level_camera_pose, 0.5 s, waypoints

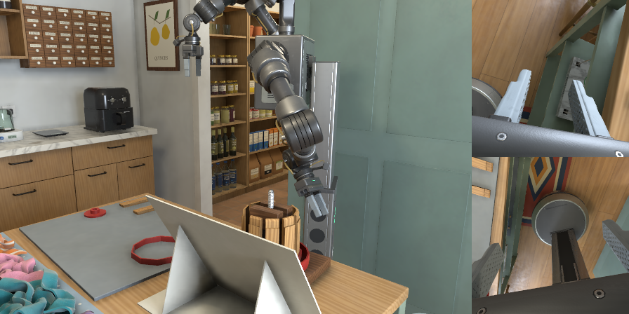R -185 41 1787, 0 100 0, 30 0 96, 110. L 286 488 1286, 37 81 -46, -60 -16 -78, 43. Base. Camera 563, 0 22 97, 100 0 0
R454510697500600500530500596110 L571622571537581454440484422043 B500500500

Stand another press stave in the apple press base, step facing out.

R454510696500600500530500596110 L539625580520592466455477413043
